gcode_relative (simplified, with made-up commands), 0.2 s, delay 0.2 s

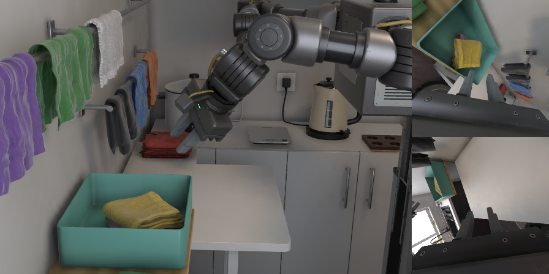R 448 -68 245, 22 64 -74, -7 -74 -67, 31. L 563 508 316, 52 -42 -74, 37 -67 64, 28. Base. Camera 497 1540 645, 2 -95 -30, -100 -2 1

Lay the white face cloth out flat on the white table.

T1 G91 G1 X13.1 Y17.2 Z17.8 A1.6 B-6.2 C3.4 S30.5
T2 G91 G1 X3.1 Y3.1 Z11.6 A0.0 B-4.9 C-3.1 S28.3
